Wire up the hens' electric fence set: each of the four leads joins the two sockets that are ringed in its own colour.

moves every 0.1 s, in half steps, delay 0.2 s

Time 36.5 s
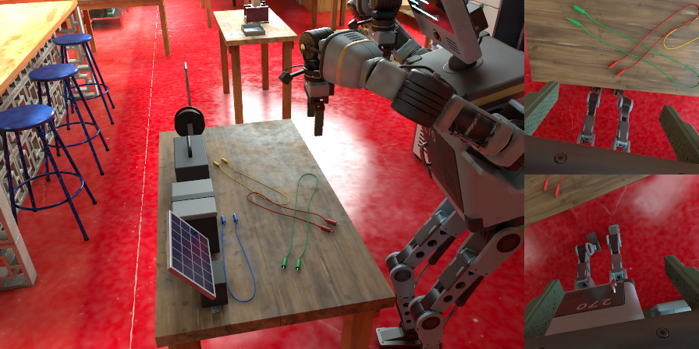C531 R584612577500600500494500600110e587576652 L531627520500600501493499600110e579584460

hold
B505499503
B517497509
B532495517
B545494524
B552493529
B553492529
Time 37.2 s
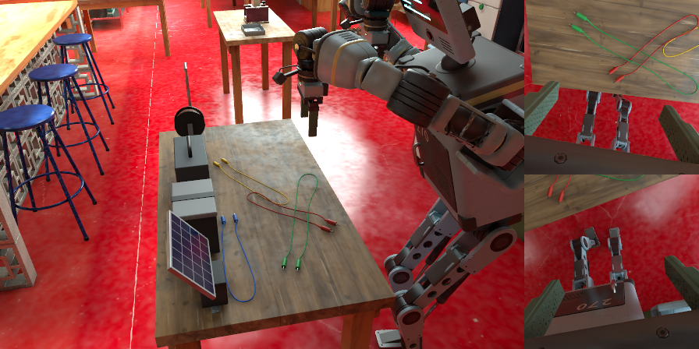C531 R575611575499600500490500600110e577576651 L524627516499600501490499599110e574584459

B547493526
B536495520
B520497511
hold
hold
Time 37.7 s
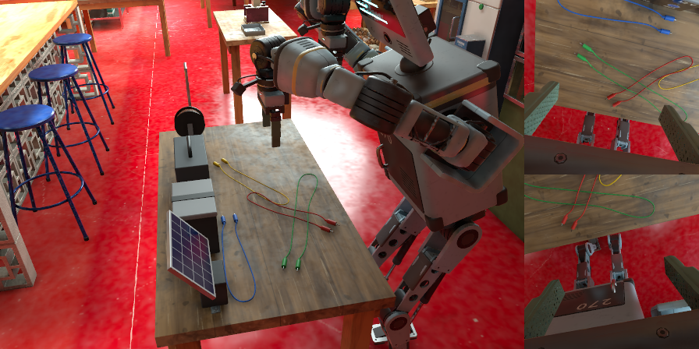C531 R545612569500600500481500598110e541576644 L501628505500600501480499598110e557584453

hold
hold
hold
hold
hold
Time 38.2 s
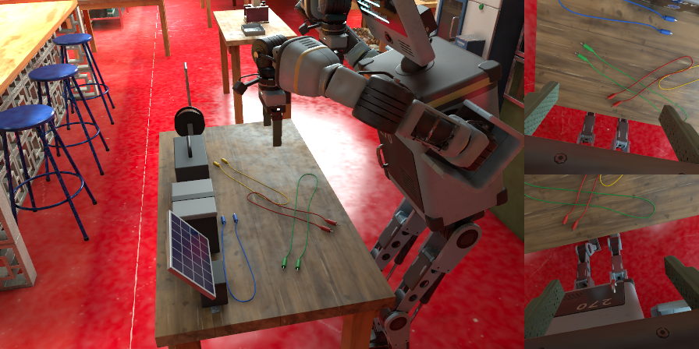C531 R547612569500600500481500598110e540576644 L502627505500600501480499598110e557584453

hold
hold
hold
R479524492499508504460 L509518475499500504460
R462550484498516508460 L521534447498500508460
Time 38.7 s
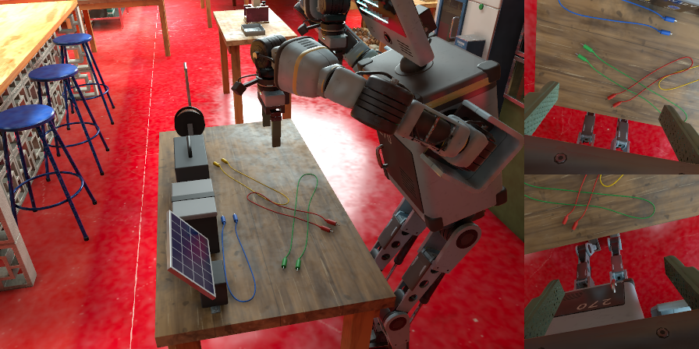C531 R547612569500600500481500598110e539576644 L502627505500600501480499598110e557584453

R448570475500520510460 L527546426498500510460
R440578472500524512460e479516484 L529552418498500510460e547522418
R438582473499526514460e480514480 L529554414498500512460e555524419
R438580475499526514466e476516475 L531554414498500512471e558530422
R438580473499524514500e472520468 L533554417498500512500e560536426
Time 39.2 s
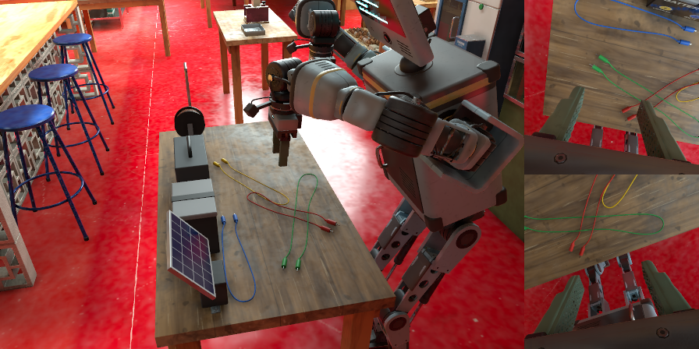C531 R534628563491600500498500600057e535580642 L508638489492600499480499598052e564589437

R436580473501524515500e471520464 L531554416498500512500e567538432
R438580473501526515500e472520458 L531554414498500510500
R438580473501526515500e471524451 L531554414496500509500
R438580473503526515500e471524449 L531552416496500511500
R438582475504526513500e470532445 L533558417498500512500
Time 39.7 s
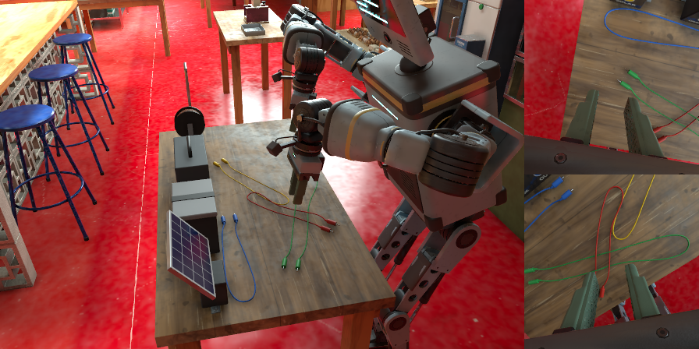C531 R518650557479598505521500598030e528585633 L517653466481598497480499598030e582598417

R438578473504524513500e473532442 L531554416498500512500
R438580473506524513500e474534438 L533554415498500512500
R438580473506524513500e476540434 L535552417498500512500e551534481
R438580475506526513500e479548431 L539554418498500512500e591554481
R438578475506526513500e483548429 L542548421497500514500
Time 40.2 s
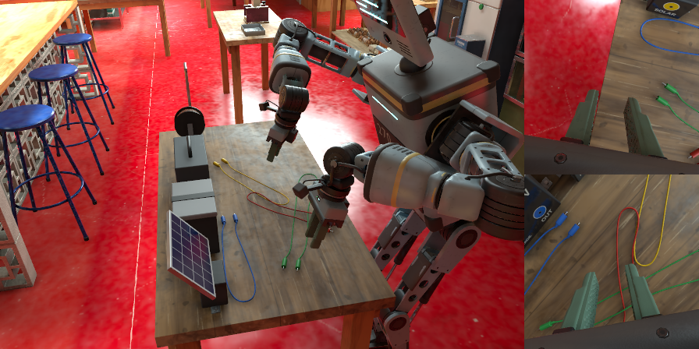C531 R501672550470594515543499590030e520593617 L526668443470595495481500598030e604612405

R440582474506524511500 L552552421498500510500
R438576471508524512500 L557540428498500510500
R440580476508524510500 L563538437498500510500
R442578476508524510500 L556526454498500508500
R445572477508522510500 L544514472499500506500
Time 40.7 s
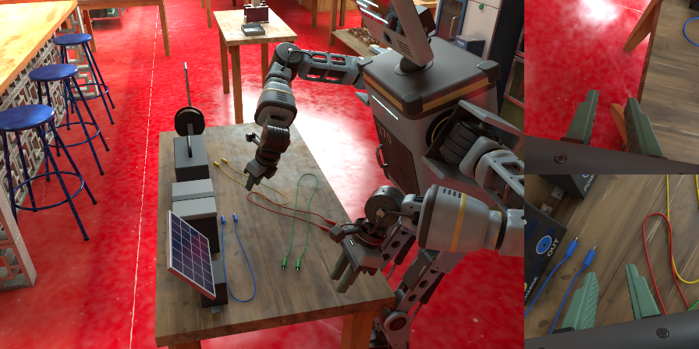C531 R485694543465589529563499578030e516608598 L539681423460592493481500598030e631627403

R455560481507518507500 L525506487
R466542487503512505500
R481522492501506504500
L500500502
hold
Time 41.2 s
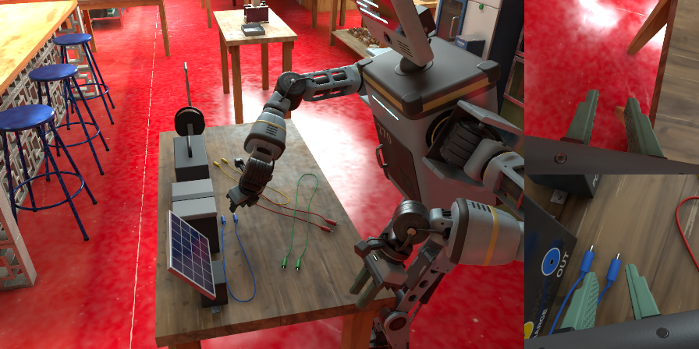C531 R473709538465585539574499567030e518626581 L547683418457590492481500598030e646634406

hold
R495518507500500500504
R491536513
R491544513
R492538509
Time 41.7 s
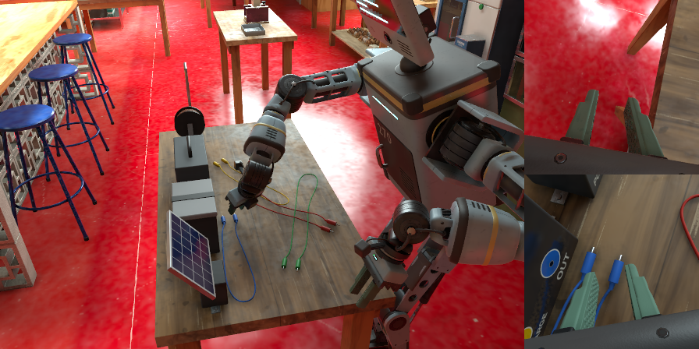C531 R472712539465585540575500567034e518628580 L547683418457590492481500598030e646634406

R495534505
R497528504
R500514502
hold
hold
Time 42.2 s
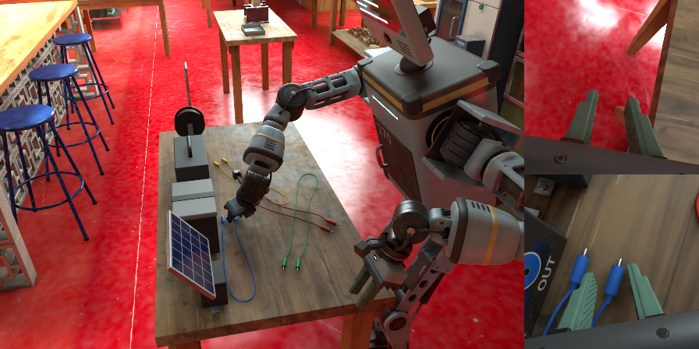C531 R471721541465585540575500567034e519635580 L547683418457590492481500598030e646634406

R500500500500500500466
hold
R500502498
hold
hold
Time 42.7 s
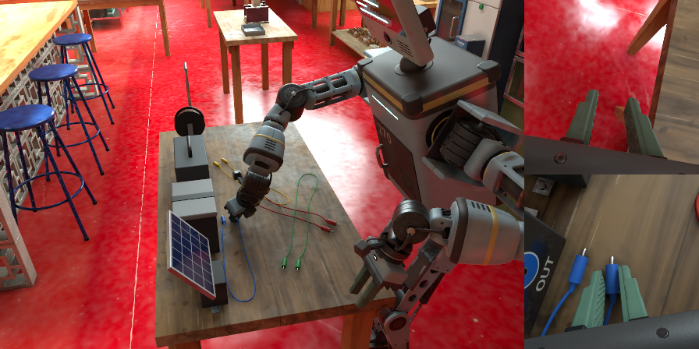C531 R471721541464585540575500567013e519635580 L547683418457590492481500598030e646634406

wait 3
R500470500
R501436504500496500500
R508414520500484500500
R517416538500470498500
R520436555500458498500
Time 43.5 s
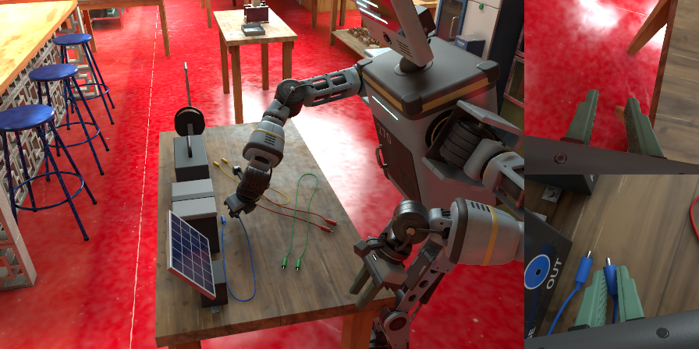C531 R471715541464584539574500568013e517630582 L547683418457590492481500598030e646634406

R518462563500450500500
R508478561498448500500
R497480558498448498500e503478611
R483480556500448498500e507498618
R469480551500448500500e513498607
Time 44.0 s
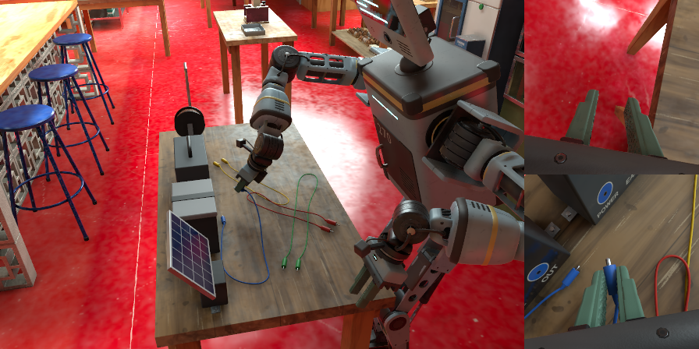C531 R475700554451585522542500591013e514611607 L547683418457590492481500598030e646634406

R458482549500448500500e520504604
R454482546500450500500e522510592
R458484537500460502500
R468490526500470502500e515508546
R483494513500484500500e509508526
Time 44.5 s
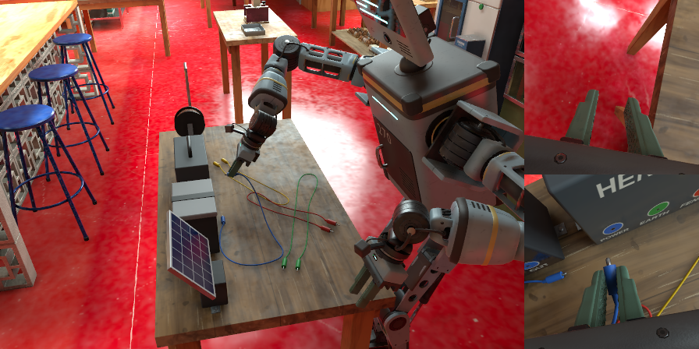C531 R466694568447585497495500600013e518611635 L547683418457590492481500598030e646634406

R495498503
hold
R500500500500500500500
hold
R500506500
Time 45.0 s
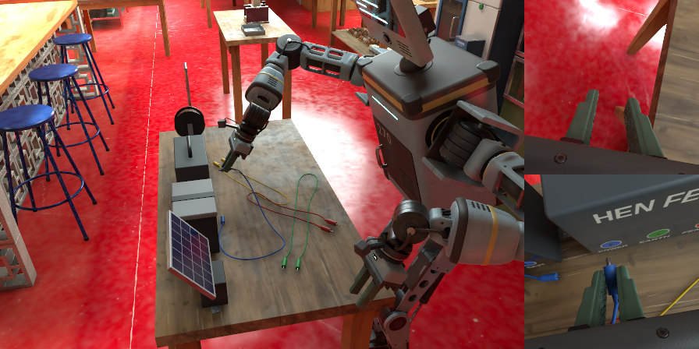C531 R462693572448585490481500598013e520612641 L547683418457590492481500598030e646634406

R494528499
R488552500
R486564499
R484564499
R480552498
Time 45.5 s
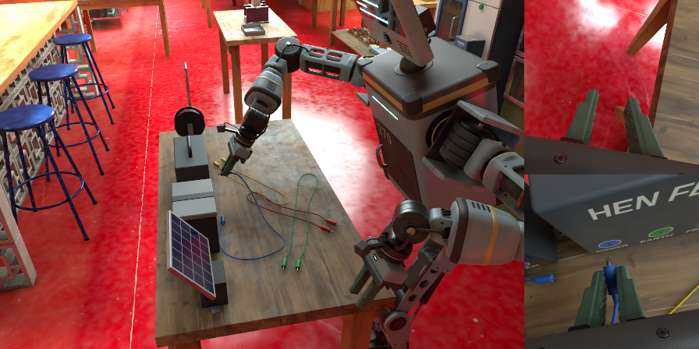C531 R461699572448585490481500598013e519616640 L547683418457590492481500598030e646634406

R476534495500500498500
R476516495
R480506496500500500500
R484500497
R484498497
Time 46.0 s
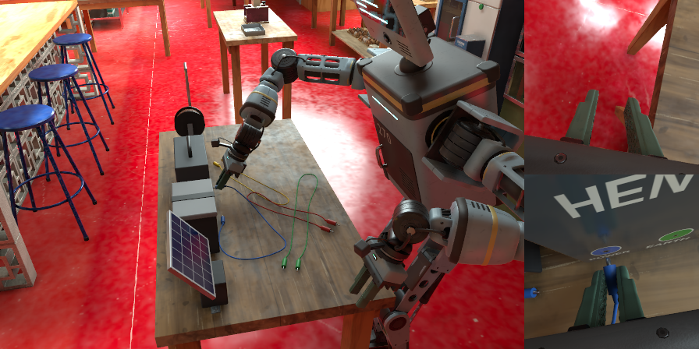C531 R455711571449585490480500598013e517623634 L547683418457590492481500598030e646634406

R482500498
R478498498500498502500
R472498497499498504500
R470498496499498506500
R472498497
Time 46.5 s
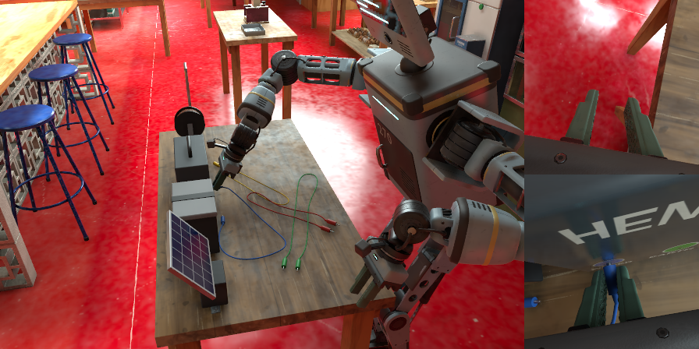C531 R452711570449586490480500598013e516624632 L547683418457590492481500598030e646634406

hold
hold
R484498499499502506500
R494500501499502504500e500494500
R500500502
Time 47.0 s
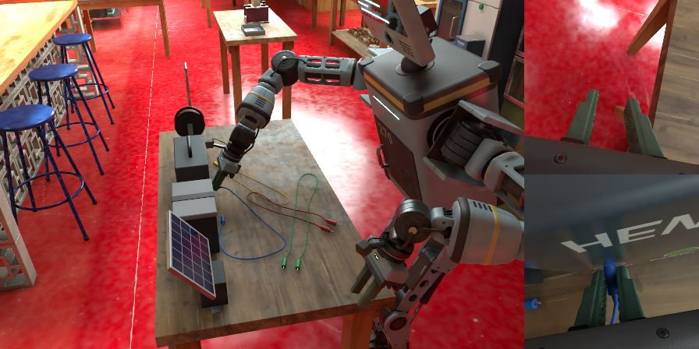C531 R451711570450586489479500598013e516624632 L548683418457590492481500598030e646634406

R502500502500502502500
R502500500
hold
hold
R502500502500500498517
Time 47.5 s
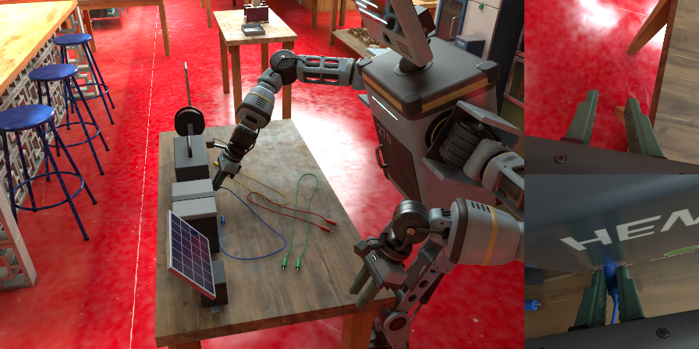C531 R451711570449585490480500598013e516623632 L547683418457590492481500598030e646634406

hold
hold
hold
R510486500
R526462501
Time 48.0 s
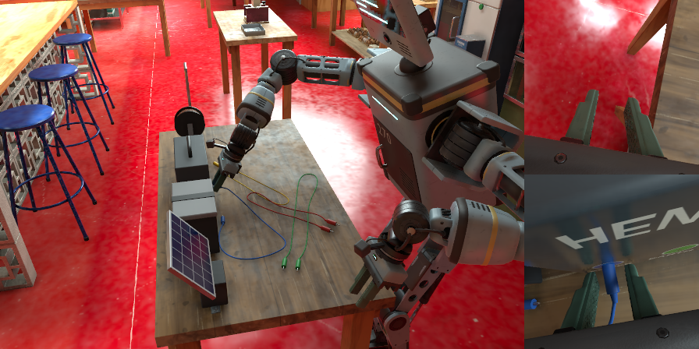C531 R452711571449586490480500598030e516623632 L547683418457590492481500598030e646634406

R539448489500502502500
R546450464500504502500
R539476436500504500500
R521508414500506500500
R506530409502508500500
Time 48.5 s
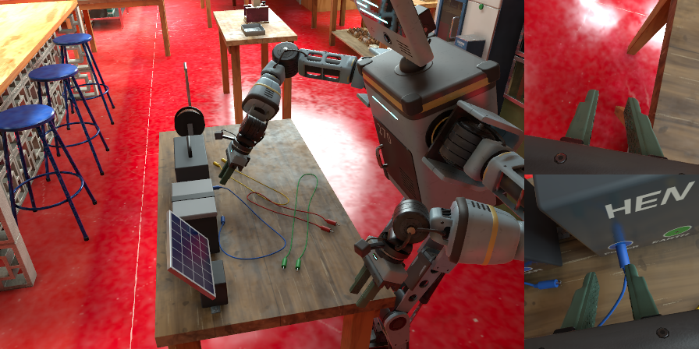C531 R460701566448585490482500598030e517618635 L547683418457590492481500598030e646634406

R502536409502506500500
R501532421500506500500e492526419
R501526441e496520436
R501516464500502502500
R501508486
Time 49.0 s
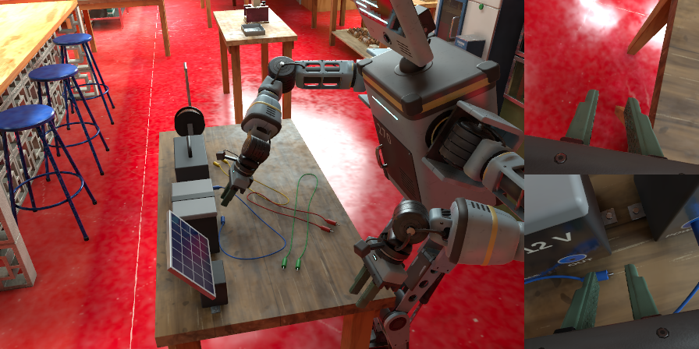C531 R462708543448585494488500599030e513624613 L547683418457590492481500598030e646634406

R498500498
hold
hold
R486520499500500500516
R472542497
R476550497
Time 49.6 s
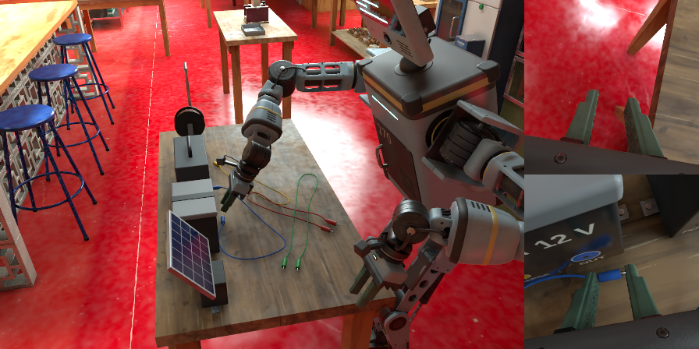C531 R462709540447585494489500599030e513625608 L547683418457590492481500598030e646634406

R484544499
R498534500
R500498500
hold
R500502500
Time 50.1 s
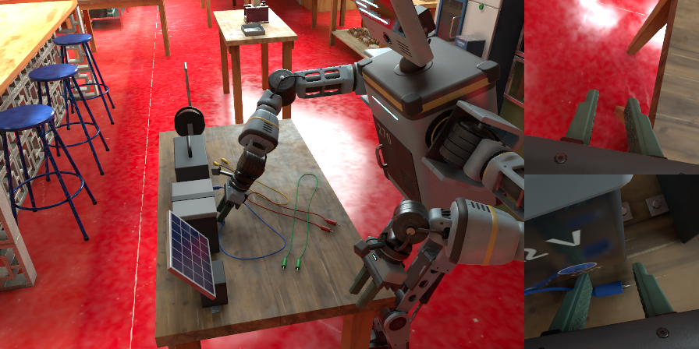C531 R458718539447585494489500599046e513632605 L547683418457590492481500598030e646634406

hold
R500500500
hold
R502502498
R504506499
R504510499
R502512500
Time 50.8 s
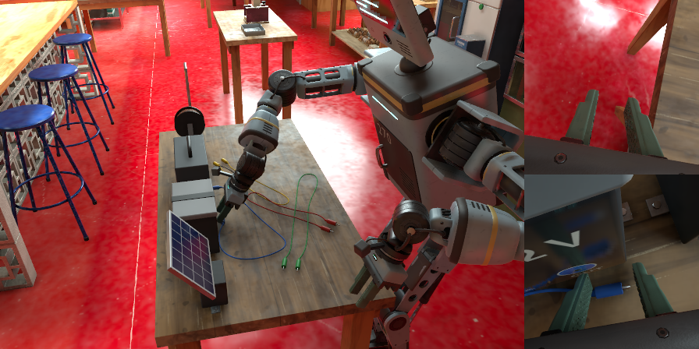C531 R458719539447585494489500599046e513632604 L547683418457590492481500598030e646634406

R504510501
R511512504
R521512506
R529512508
R535508509
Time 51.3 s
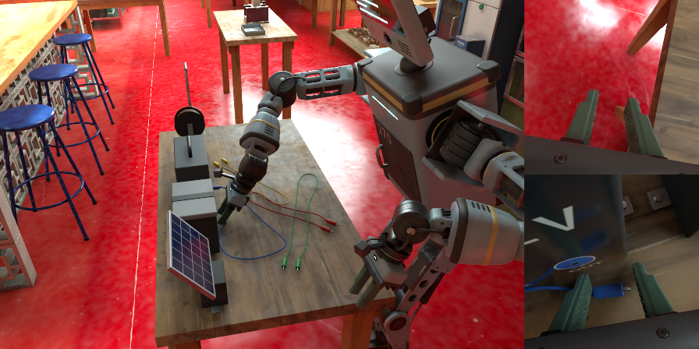C531 R460720539447584494489500599046e513633604 L547683418457590492481500598030e646634406

R542508512
R540502512
R541500508
R529482506
R516458501
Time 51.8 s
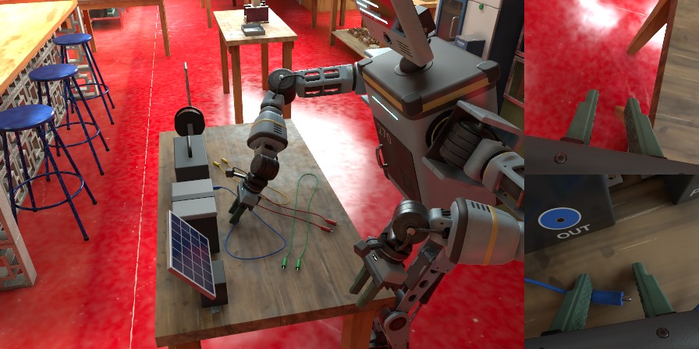C531 R470721541447585494489500599046e513633608 L547683418457590492481500598030e646634406

R507444495
R504444489
R502460490
R501484496
hold
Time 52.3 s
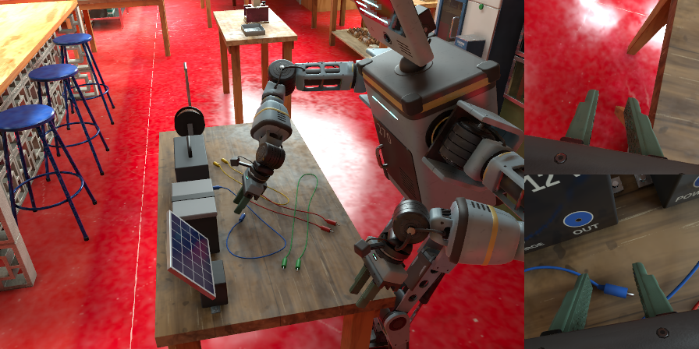C531 R473710540447585494489500599046e513626611 L547683418457590492481500598030e646634406

hold
R508492532500500498484 L482506531500512500500
R518484565500502498500 L463514562500524502500
R523478588500502498500e511468580 L450518586500530502500
R528476597501502496500 L444522595500534502500
